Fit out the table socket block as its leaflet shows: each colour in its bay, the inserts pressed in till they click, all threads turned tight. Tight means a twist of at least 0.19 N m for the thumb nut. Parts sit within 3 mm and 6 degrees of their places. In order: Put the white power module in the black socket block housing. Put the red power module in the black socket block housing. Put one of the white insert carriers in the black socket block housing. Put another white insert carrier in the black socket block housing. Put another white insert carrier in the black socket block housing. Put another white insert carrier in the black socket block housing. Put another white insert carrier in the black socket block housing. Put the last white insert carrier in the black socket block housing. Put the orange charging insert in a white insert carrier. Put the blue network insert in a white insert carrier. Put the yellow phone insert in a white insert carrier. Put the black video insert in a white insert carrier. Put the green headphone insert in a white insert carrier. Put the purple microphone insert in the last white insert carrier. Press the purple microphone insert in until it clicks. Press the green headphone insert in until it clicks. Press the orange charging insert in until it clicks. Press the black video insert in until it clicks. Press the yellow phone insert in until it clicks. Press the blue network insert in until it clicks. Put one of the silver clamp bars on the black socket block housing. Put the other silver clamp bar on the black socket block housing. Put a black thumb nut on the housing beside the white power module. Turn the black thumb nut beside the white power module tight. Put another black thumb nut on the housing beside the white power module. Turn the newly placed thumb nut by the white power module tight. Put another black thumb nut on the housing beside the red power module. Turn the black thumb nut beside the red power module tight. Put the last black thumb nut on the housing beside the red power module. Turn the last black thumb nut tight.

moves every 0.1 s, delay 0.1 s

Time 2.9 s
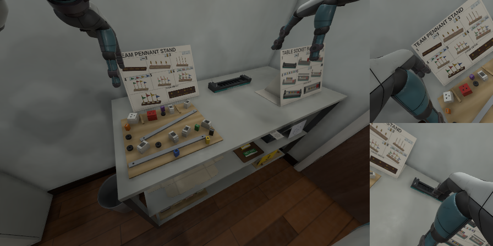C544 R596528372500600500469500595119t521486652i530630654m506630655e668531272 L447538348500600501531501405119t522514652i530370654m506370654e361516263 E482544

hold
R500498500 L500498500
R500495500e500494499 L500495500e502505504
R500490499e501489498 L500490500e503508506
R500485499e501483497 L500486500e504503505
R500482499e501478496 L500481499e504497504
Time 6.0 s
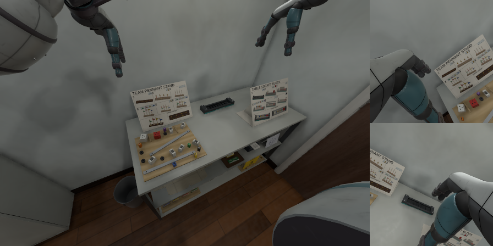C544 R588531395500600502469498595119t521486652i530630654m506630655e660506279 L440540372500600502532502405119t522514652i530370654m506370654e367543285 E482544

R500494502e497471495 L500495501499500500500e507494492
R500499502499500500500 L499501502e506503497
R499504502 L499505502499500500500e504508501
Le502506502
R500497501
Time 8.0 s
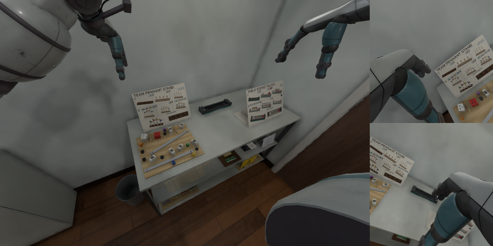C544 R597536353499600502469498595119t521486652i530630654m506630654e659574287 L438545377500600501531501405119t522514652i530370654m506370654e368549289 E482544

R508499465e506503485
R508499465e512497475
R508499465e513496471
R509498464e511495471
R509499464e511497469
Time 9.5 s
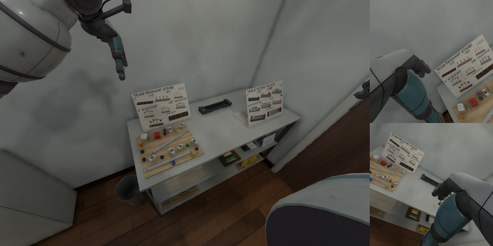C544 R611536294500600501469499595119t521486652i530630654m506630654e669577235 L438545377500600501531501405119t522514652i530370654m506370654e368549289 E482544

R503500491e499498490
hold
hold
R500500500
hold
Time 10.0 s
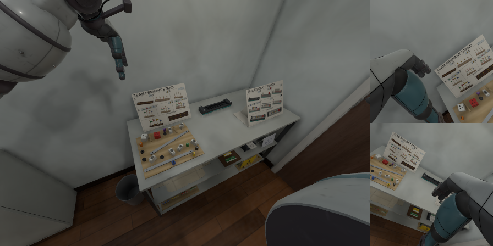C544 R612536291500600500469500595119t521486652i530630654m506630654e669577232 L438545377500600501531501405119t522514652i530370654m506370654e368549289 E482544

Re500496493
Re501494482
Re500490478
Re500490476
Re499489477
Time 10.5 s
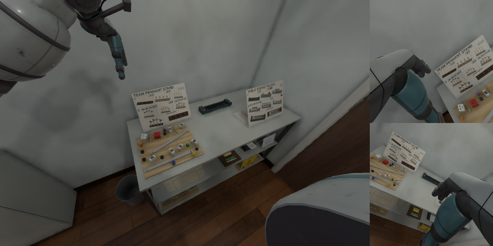C544 R612535291500600500469500595119t521486652i530630654m506630654e669573224 L438546377500600500531500405119t522514652i530370654m506370654e368549289 E482544

Re499490475
Re498489474
Re497487474
Re497487475
Re496486474
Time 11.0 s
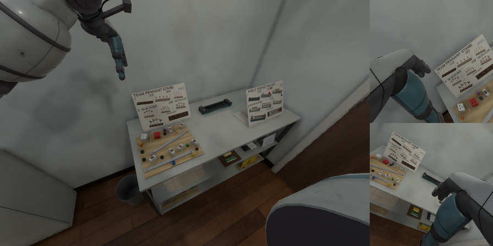C544 R612535291500600500469500595119t521486652i530630654m506630654e668566210 L438545377500600501531501405119t522514652i530370654m506370654e368549289 E482544

Re497490480
hold
hold
hold
hold
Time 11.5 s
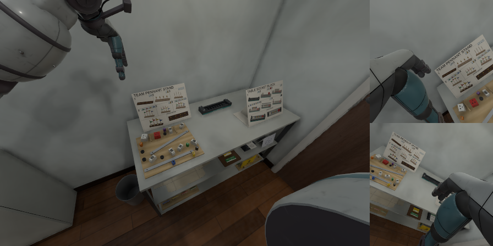C544 R612536291500600500469500595119t521486652i530630654m506630654e667564205 L438545377500600501531501405119t522514652i530370654m506370654e368549289 E482544

hold
hold
B500499500
B502497499
B503495498
B504492497
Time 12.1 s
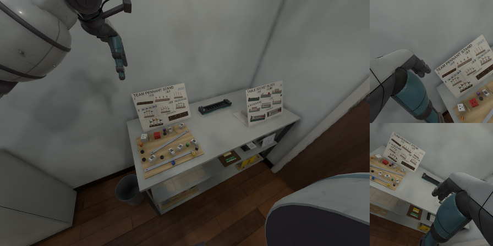C544 R612535291500600500469500595119t521486652i530630654m506630654e668564206 L438545377500600501531501405119t522514652i530370654m506370654e369549290 E482544

B506489496
B507487496
B508484495
B510482494
B511480493
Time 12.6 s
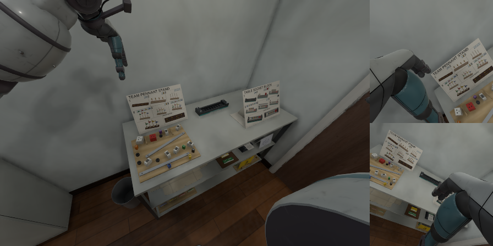C544 R612535291500600500469500595119t521486652i530630654m506630654e668564206 L438545377500600501531501405119t522514652i530370654m506370654e368549289 E482544

B512478492
B513476492
B514474491
B514472491
B515470490
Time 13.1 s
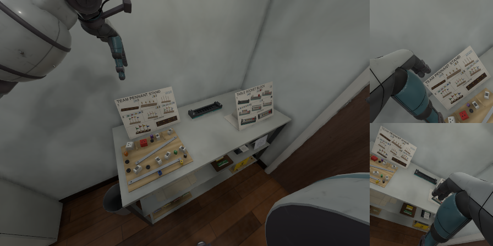C544 R612535291500600500469500595119t521486652i530630654m506630654e669564206 L438545377500600501531501405119t522514652i530370654m506370654e370549291 E482544

B517468489
B518467488
B518466488
B519464488
B519463488
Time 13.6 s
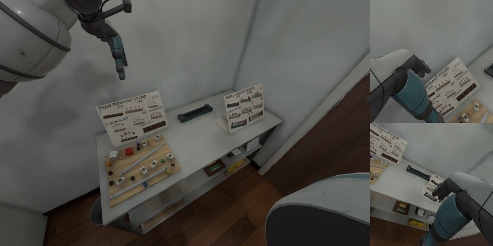C544 R612536291500600500469500595119t521486652i530630654m506630654e669564206 L438545377500600501531501405119t522514652i530370654m506370654e370549291 E482544

B520462488
B520462487
B521461486
B521460486
B521460487
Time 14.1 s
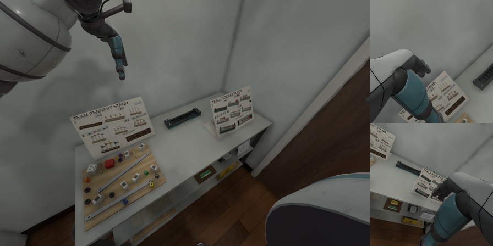C544 R612536291500600500469500595119t521486652i530630654m506630654e669564206 L438545377500600501531501405119t522514652i530370654m506370654e370549291 E482544

B521460487
B521460486
B521460486
B521460487
B520461487
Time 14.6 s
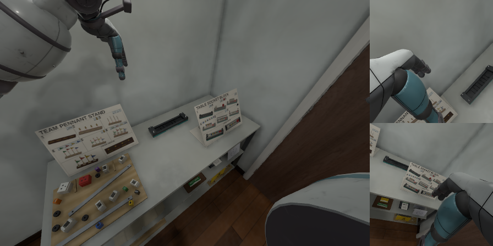C544 R612536291500600500469500595119t521486652i530630654m506630654e669564206 L438545377500600501531501405119t522514652i530370654m506370654e370549291 E482544

B520461487
B520462487
B520463487
B519464488
B518466488
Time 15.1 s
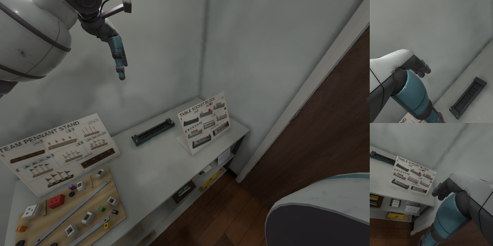C544 R612536291500600500469500595119t521486652i530630654m506630654e669564206 L438545377500600501531501405119t522514652i530370654m506370654e370549291 E482544

B517467489
B517468489
B516470490
B515472490
B514474491
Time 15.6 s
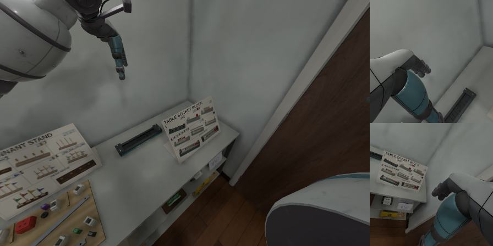C544 R612536291500600500469500595119t521486652i530630654m506630654e668564206 L438545377500600501531501405119t522514652i530370654m506370654e369549290 E482544

B513476492
B512478493
B510480493
B509482494
R500500499 B508484494
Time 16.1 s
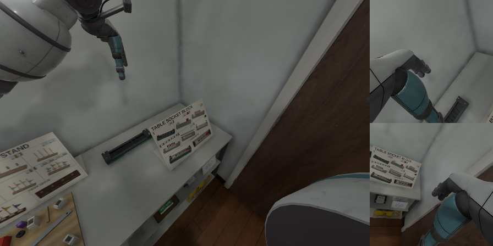C544 R612536291500600500469500595119t521486652i530630654m506630654e667564205 L438545377500600501531501405119t522514652i530370654m506370654e368549289 E482544

B507486495
B506489496
B505492498
B503494498
hold
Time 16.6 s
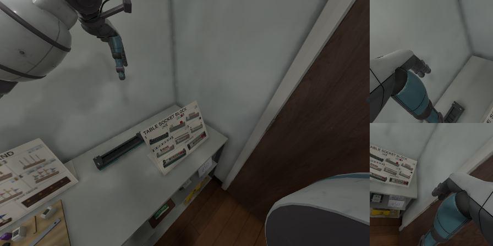C544 R612536291500600500469500595119t521486652i530630654m506630654e667564205 L438545377500600501531501405119t522514652i530370654m506370654e368549289 E482544

hold
hold
hold
hold
hold
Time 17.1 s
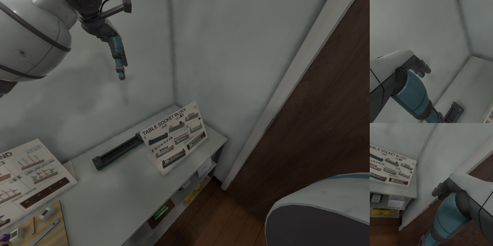C544 R612536291500600500469500595119t521486652i530630654m506630654e667564206 L438545377500600501531501405119t522514652i530370654m506370654e368549289 E482544

hold
hold
hold
hold
hold
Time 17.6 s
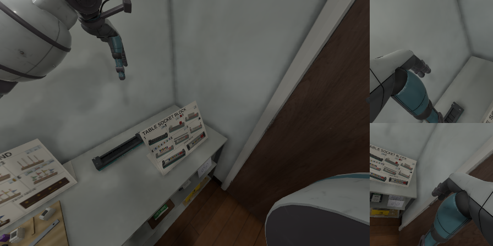C544 R612536291500600500469500595119t521486652i530630654m506630654e667564205 L438545377500600501531501405119t522514652i530370654m506370654e368549289 E482544

E505500
E525500
E556500
E590501
E617501
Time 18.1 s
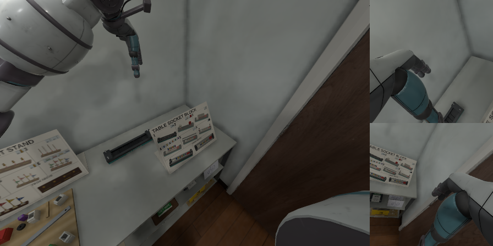C544 R619536276500600500482500598119t521486652i530630654m506630654e662564183 L459545384500600501518501402119t522514652i530370654m506370654e377549307 E490544

E631501
E630501
E614501
E585500
hold
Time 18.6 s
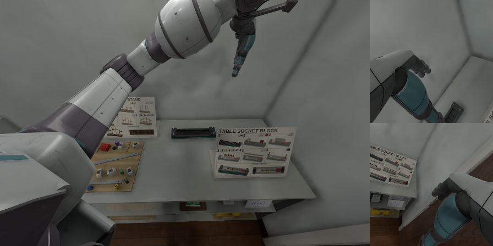C545 R621536188500600500550500587119t521486652i530630654m506630654e594564090 L568545375501600501450501413119t522514652i530370654m506370654e456549368 E530544

hold
hold
hold
hold
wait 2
L502500507e495491501
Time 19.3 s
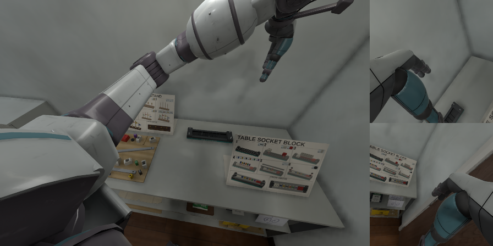C545 R617536179500600500556500583119t521486652i530630654m506630654e583564083 L579545370501600501444501417119t522514652i530370654m506370654e467549371 E534544

L504500514e492484501
L504499518e494488501
L504500519
L503501516
L503499510
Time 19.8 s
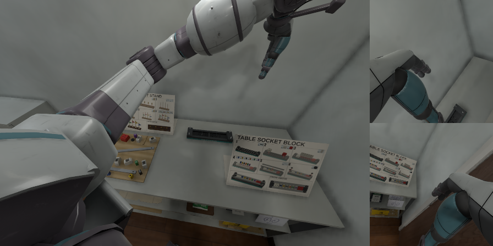C545 R617536179500600500556500583119t521486652i530630654m506630654e583564083 L581545377500600500444500417119t522514652i530370654m506370654e465544372 E534544

L501499504
L500500501
hold
hold
hold
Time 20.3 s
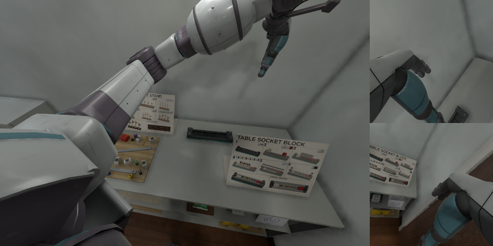C545 R617535179500600500556500583119t521486652i530630654m506630654e583564083 L582545379501600501444501417119t522514652i530370654m506370654e465544372 E534544

Li499500500m500508500
Li496500500m500539493
Li494500499m501567467
Li493500499m502560446
Li497499500m499533454
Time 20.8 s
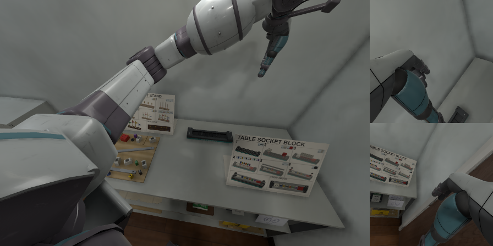C545 R617535179500600500556500583119t521486652i530630654m506630654e583564083 L582545379501600501444501417089t522514652i526372654m507436622e465544372 E534544

Lm501509473
Li499500500m501502489
hold
L498501500t500498500i499502500
L489506501500502500500t500495501i499505501
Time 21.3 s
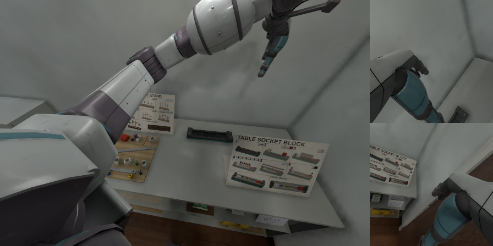C545 R617535179500600500556500583119t521486652i530630654m506630654e583564083 L582545379501600501444501417085t522514652i522371653m508446593e465544371 E534544

L477512502500505501500t500492501i499508501
L465517503501507501500t500491501i500509501
L457521504501509501500t500490501i500510501
L451524505500510501500t500490500i500510500e441516497
L446527505500511501500t500489500i500511500e434515492
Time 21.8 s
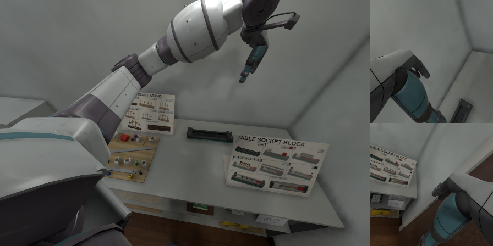C545 R617535179500600500556500583119t521486652i530630654m506630654e583564083 L563555381499600503433501426063t522499654i522386655m508446593e442552371 E534544

L444528505500511501500t500489500i500511500e431515488
L444529504500512501500t500490500i500510500e431513483
L444530504500512502500t500490500i500505500
L444528505501511502500t500498500i500505500
L444529505501511501500t500497500
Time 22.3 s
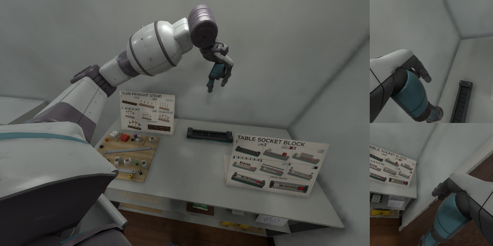C545 R617535179500600500556500583119t521486652i530630654m506630654e583564083 L535569383497600505420501441042t522485653i522399655m508446593e412558364 E534544

L443529505501512501500t500502500i499500500
L443528505500512501500t500494500i501506500m500500498
L444528505500511501500t499500500i500501500m501500500
L444528505501511501500t499499500i500501500
L444528505501511500500t499500500m500500501
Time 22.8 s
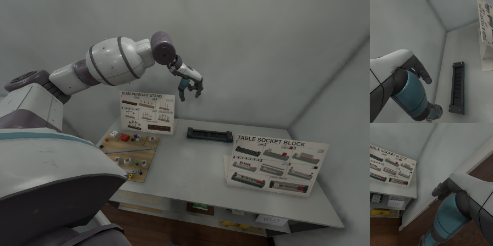C545 R617536179500600500556500583119t521486652i530630654m506630654e583564083 L502587386496599510408500462038t521483654i522403655m509446593e372553340 E534544

L444529505501511500500t500499500
L443529505501512501500
L443528505501512501500
L444528506501511500500e477473466
L444529506501511500500e481477469
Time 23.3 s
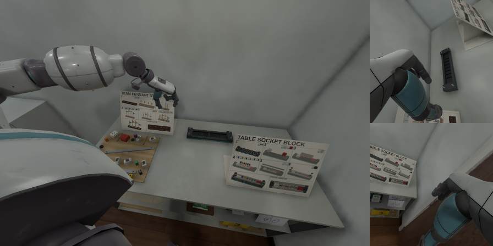C545 R617536179500600500556500583119t521486652i530630654m506630654e583564083 L474601389498599513402500481038t521482654i522403655m508446593e355539322 E534544

L444529505501511500500e485481473
L444529505502512501500e488485477
L443527505502512501500e490489480
L443529505501512500500e492495484
L444529505501512500500
